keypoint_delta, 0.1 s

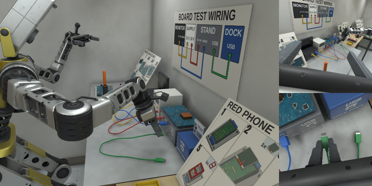R 74 413 696, 43 90 0, 1 0 -100, 15. L -305 121 1273, 76 7 -65, -65 13 -75, 110. Base. Camera 480, 0 34 94, 100 0 0

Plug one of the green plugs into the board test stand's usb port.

R503500505497501498502501529 L500500500 B500500500
